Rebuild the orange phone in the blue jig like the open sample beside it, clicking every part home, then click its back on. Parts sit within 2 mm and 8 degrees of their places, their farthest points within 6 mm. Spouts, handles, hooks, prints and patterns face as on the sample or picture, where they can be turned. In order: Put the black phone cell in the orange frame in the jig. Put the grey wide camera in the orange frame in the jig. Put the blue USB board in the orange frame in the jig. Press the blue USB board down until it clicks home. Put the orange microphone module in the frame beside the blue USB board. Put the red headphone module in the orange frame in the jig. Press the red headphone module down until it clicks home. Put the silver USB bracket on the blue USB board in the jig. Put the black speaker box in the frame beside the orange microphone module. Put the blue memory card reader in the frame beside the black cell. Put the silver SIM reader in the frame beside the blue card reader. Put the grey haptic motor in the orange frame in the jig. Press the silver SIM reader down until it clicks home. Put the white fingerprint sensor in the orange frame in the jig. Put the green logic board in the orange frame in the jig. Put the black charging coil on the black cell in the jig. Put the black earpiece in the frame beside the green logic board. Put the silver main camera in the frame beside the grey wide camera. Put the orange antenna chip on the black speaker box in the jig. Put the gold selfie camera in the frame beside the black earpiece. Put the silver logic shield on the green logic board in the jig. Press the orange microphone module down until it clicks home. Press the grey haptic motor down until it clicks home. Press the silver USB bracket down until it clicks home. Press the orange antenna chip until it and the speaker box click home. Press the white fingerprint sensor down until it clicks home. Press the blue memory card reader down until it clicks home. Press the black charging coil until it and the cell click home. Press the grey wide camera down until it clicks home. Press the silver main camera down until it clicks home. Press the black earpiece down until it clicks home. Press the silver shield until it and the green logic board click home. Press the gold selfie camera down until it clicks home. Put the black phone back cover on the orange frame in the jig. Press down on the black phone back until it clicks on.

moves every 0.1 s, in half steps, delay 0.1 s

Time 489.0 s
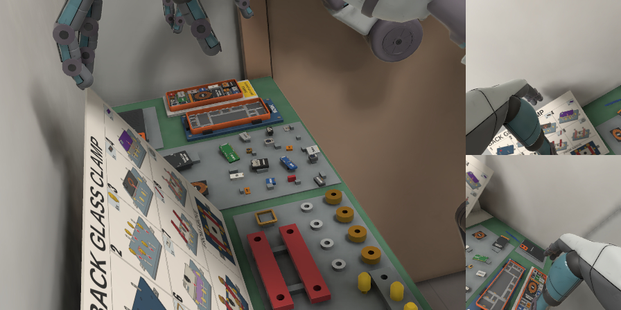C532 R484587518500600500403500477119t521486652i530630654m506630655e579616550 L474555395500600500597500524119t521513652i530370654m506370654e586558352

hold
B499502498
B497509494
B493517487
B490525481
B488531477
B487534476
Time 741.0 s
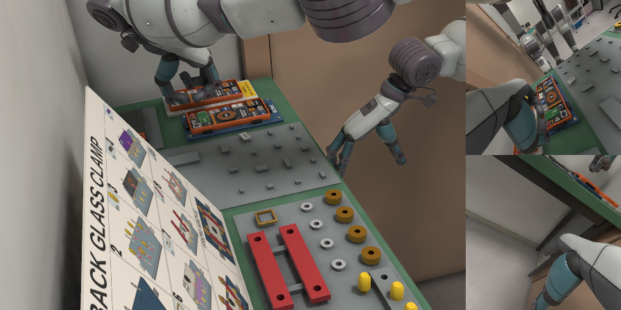C532 R561681514509600502401509496119t521486652i530630654m506630654e689617555 L469624503490599510405493469000t524457634i527426635m508446592e533551429

hold
L500500500
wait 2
L525490483498494498500t500504500i499497500
L550482463497488493500i499496500
L574486438494482489500
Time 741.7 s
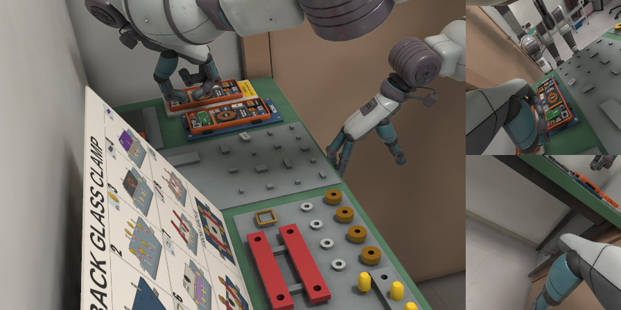C532 R561681514509600502401509496119t521486652i530630654m506630654e689617555 L470623503491599509406494468001t524457634i527426635m508446592e533551426

L583494429494480487500
L582504433494482487500e530532389
L573508444496484489500e529524409
L554514459495488491500
L541520470495490491500
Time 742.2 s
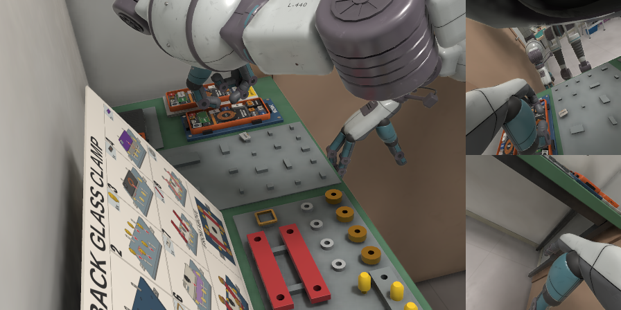C532 R561681513509600502401509496119t521486652i530630654m506630654e689617555 L490622486497600502412499453006t524460634i526423635m508446593e540560396

L523520481
L512514490
L505506497
hold
hold
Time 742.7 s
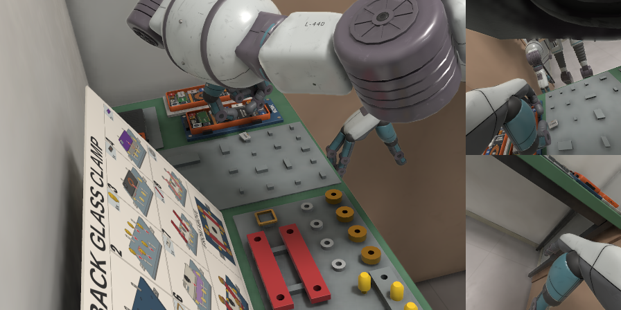C532 R561681514509600502401509496119t521486652i530630654m506630654e689617555 L494625483500600501413501450006t524460634i526423635m508446593e542562393

hold
L501518496
L501536492
L503546490
L501540492
L501530496
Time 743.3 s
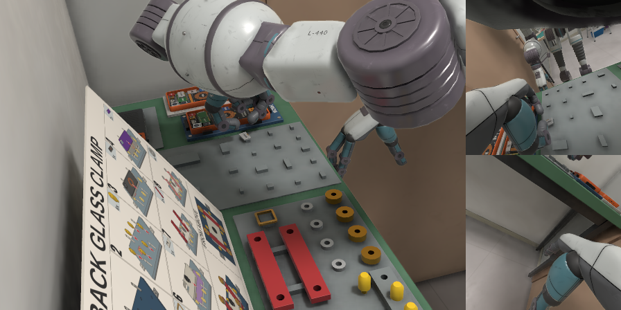C532 R561681514509600502401510496119t521486652i530630654m506630654e689617555 L495631482501600501413501450006t524460634i526423635m508446593e544564393

L500522498
hold
L500504500
hold
hold
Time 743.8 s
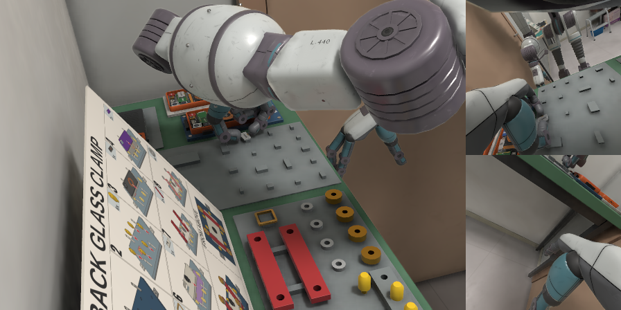C532 R561681514509600502401509496119t521486652i530630654m506630654e689617555 L495635481501600501413501450006t524460634i526423635m508446593e544566393

hold
Lt500495500i500503500
Lt500493500i501505500
hold
Li501505500
Lt500501499i500501499
